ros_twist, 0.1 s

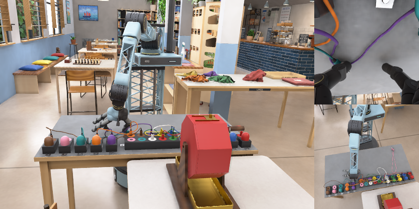R 648 -362 28, -43 -1 -90, -15 -99 8, 72, tips 0 -48 175, 30 124 157, 0 47 178, -30 124 157. Base. Camera 1984 -549 614, -91 29 -31, 30 95 4

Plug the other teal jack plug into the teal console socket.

twist: {linear: {x: -0.037, y: 0.060, z: 0.009}, angular: {x: 0.00, y: 0.00, z: 0.00}}
gripper: {position: 0.076}
thumb: {thumb_x: 0.000, thumb_y: 0.000, thumb_z: 0.000}
index: {index_x: 0.000, index_y: 0.000, index_z: 0.000}
middle: {middle_x: 0.000, middle_y: 0.000, middle_z: 0.000}
ring: {ring_x: 0.000, ring_y: 0.000, ring_z: 0.000}
cmd_vel: {linear: {x: 0.000, y: 0.000}, angular: {z: 0.00}}
